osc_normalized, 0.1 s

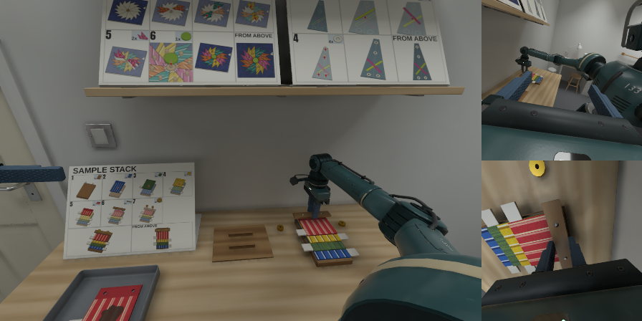R 437 -612 66, -2 0 -100, 88 -48 -2, 27. L 397 61 414, -39 -92 -7, -92 39 3, 110. Base. Camera 106 -52 535, 76 -51 -39, -56 -83 0

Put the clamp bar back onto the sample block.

[0.000, 0.000, -0.014, 0.000, 0.000, 0.000, 0.66, 0.000, 0.000, 0.000, 0.000, 0.000, 0.000, -1.00, 0.000, 0.000, 0.000]
